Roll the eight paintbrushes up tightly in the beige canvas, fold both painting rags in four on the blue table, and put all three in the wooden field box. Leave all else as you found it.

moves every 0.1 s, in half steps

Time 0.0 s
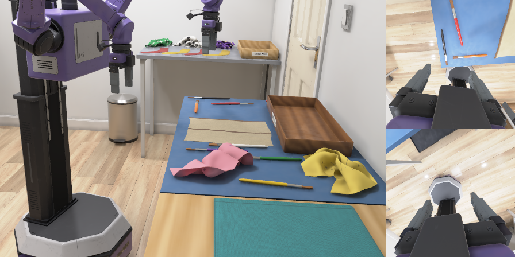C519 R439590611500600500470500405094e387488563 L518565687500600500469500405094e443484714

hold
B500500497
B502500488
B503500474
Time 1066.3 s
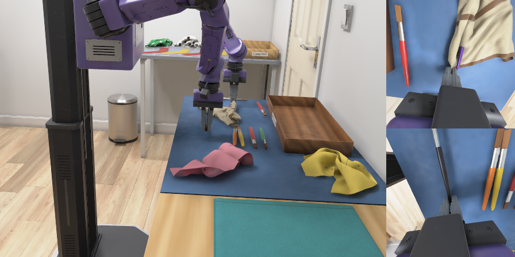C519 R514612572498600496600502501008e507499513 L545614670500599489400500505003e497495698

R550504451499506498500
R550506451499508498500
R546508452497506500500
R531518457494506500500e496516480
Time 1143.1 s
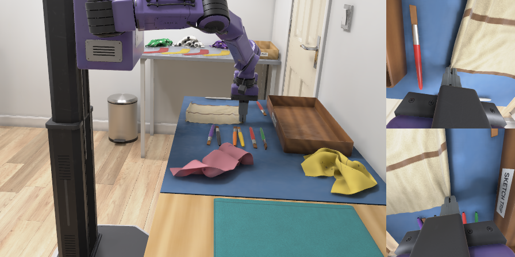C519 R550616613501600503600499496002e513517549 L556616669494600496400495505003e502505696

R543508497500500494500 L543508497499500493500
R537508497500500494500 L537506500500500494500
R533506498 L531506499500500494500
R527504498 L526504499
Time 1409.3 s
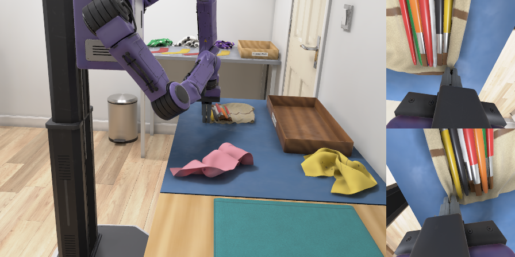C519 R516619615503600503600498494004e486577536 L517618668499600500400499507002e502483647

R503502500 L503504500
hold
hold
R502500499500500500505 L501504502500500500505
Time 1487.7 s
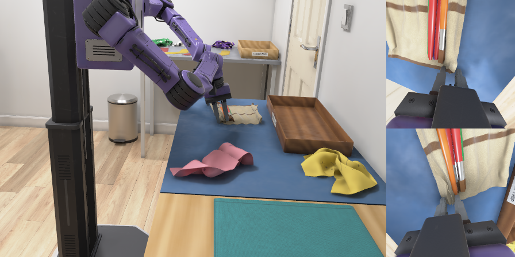C519 R531616613526597499597474503022e495568532 L524617669526597498403526497025e464524728

R500500500500500500496 L500500500500500500496
hold
R500500500500502500496 L503500500
L503500500500500500497
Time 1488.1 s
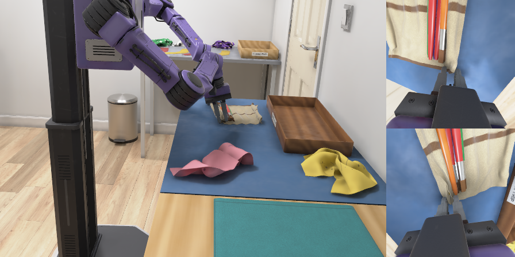C519 R531616613526597499597474503016e495568532 L524617669526597498403525497018e464524728

hold
hold
R502500499500500500496 L500500500500500500496
hold
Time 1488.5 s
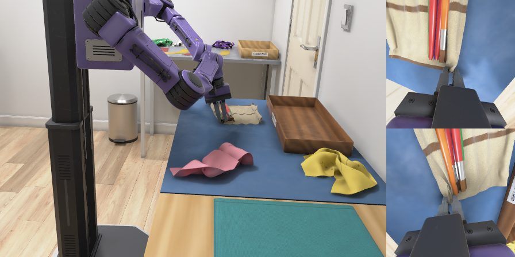C519 R531616613526597499597474502012e495568532 L524617669526597498403526497014e464524728

R502498499500500500497 L500500500500500500497
hold
R500500500500500500497 L500498500500500500497
R500500500 L502498499
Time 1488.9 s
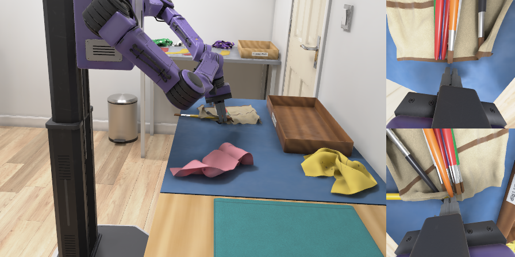C519 R531616613526597499597474502004e495568532 L524617669525597498403525497006e464524728

R500500500500500500504
hold
R502500499500500500497 L502500499500500500497
hold
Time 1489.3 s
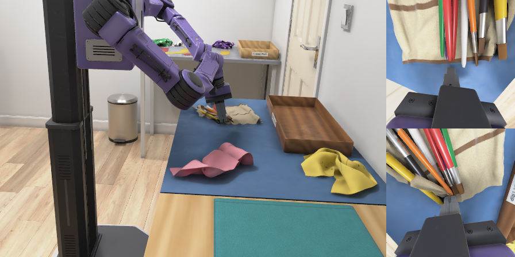C519 R531616613526597499597474502003e495567532 L525617669526597498403525497000e465524728

hold
hold
hold
R501500502500500500505
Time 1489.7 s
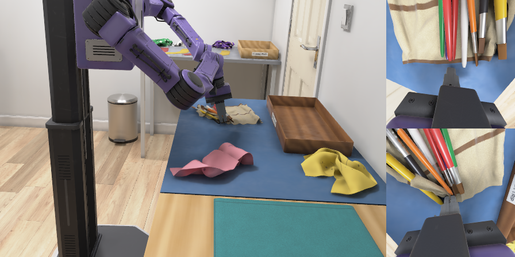C519 R531616613526597499597474502003e495567532 L525617669526597498403525497000e465524728

L501498502
hold
hold
L500500500
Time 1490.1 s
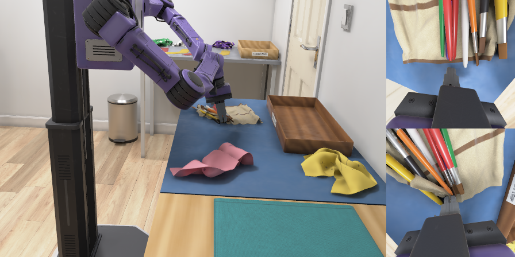C519 R532616613526597499597474502003e496567532 L525617669525597498403525497000e465524728

hold
hold
hold
hold
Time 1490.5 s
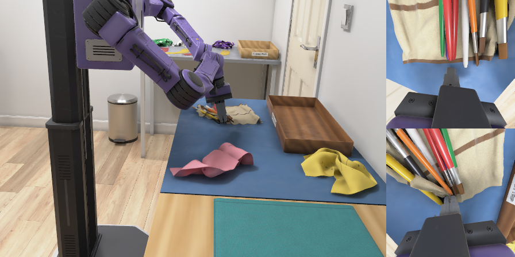C519 R532616613526597499597474502003e496567532 L525617669526597498403525497000e465524728

hold
hold
hold
hold
R499500498500500500510
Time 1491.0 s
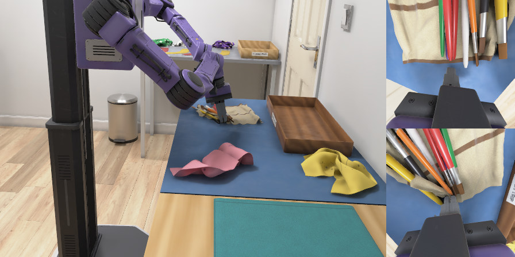C519 R532616613526597499597474502003e496567532 L525617669525597498403525497000e465524728

R499500498500500500505
R499500498500500500507
R500498500
hold
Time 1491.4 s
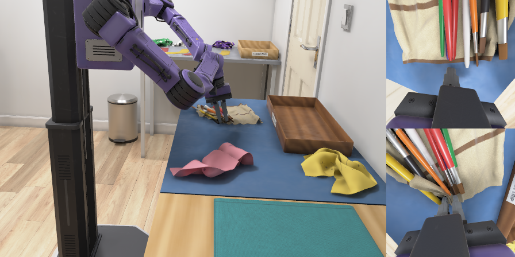C519 R531616613526597499597474502013e496567532 L525617669526597498403525497000e465524728

R500494500e497504500 L500496500
R500488497503500500490e497504497 L499488498500500503507
R497478497504498502503e499500490 L499476496497500505500
R496466493507498505512e504494486 L498464494495500507506
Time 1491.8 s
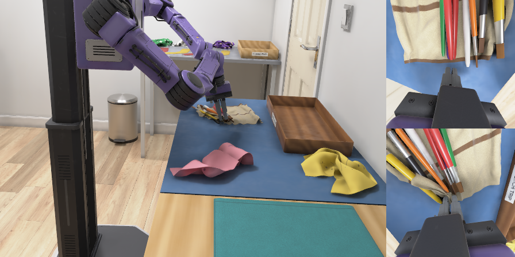C519 R531614612525597500597475502009e495568532 L525615669524597498403524497004e464523728

R495458491507498508500e506492482 L496456490494502508500
R491454489508498509500e504492480 L495454486492502509503
R488454489509498508500 L494452481491502511500
R485456489511498509505 L494454478491502511504
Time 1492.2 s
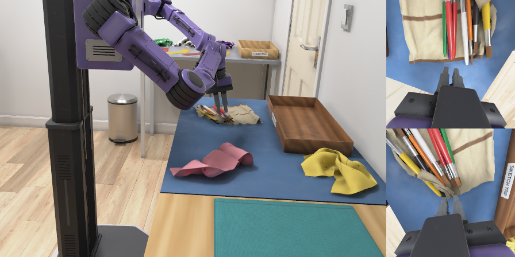C519 R530607611521598505598479502015e496566528 L524608667520598493402519497013e462522729

R485456489511498509500 L492454475491502511500
R484456488509498511503e503490476 L492454473491502511505
R484454488511498512500e502492477 L492456473489502512500
R484456490511498512500e500494479 L493456471489502512500
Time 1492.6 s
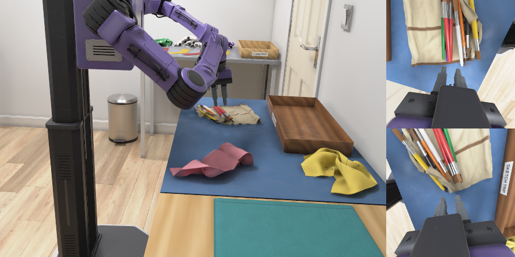C519 R527599609514598512599485502023e497565524 L522599662512598487401512497022e462520729

R489462494512498511500 L493464474491502511500
R493472495509500508500 L496470480492502509500
R497484497505500506500 L498482489
R499492498 L499490496497500503503
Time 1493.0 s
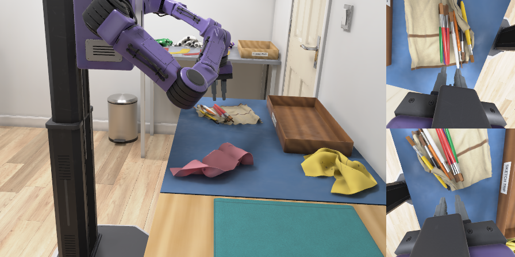C519 R526594608510598517599490502023e497564521 L522594659508598482400507498022e463519729

hold
L500500500
hold
hold
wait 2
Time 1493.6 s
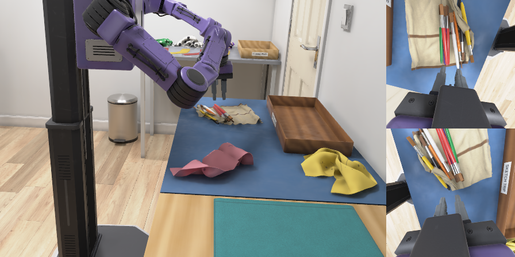C519 R526594608509598517599490502023e497563521 L522594659508598482400507497025e463518729

R501502502 L496504498501496502500
R504508502497502500500 L489508494501492502500
R507516502 L481516487504486502500
R510522502496504501500 L474522483507480502500
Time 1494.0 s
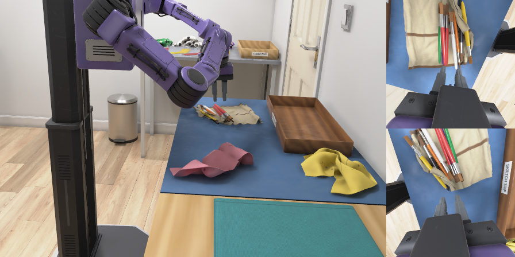C519 R527595608510598516599490502023e497563522 L520596658508598484401507492025e464519729

R510526502494504502500 L470526478508476503500
R511528501493504501500e499506517 L469526477508474503500e523508490
R513528502493504501500e497508518 L466528476508474503500
R513528502493504501500 L468528478508474503500
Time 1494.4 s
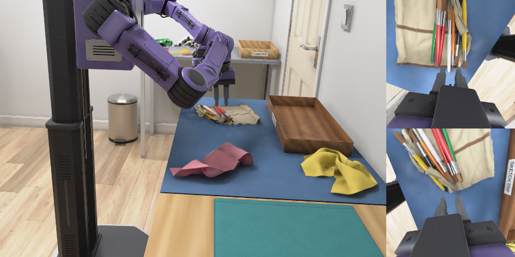C519 R529600609509599511600491500023e497564524 L515600654508599490403505478025e468520727

R511528504494506502500 L468526478508474503500
R513528502494506502500 L468526478508474503500
R513526502494506502500 L466528476508474503500
R513526502493504501500 L469526477507474502500
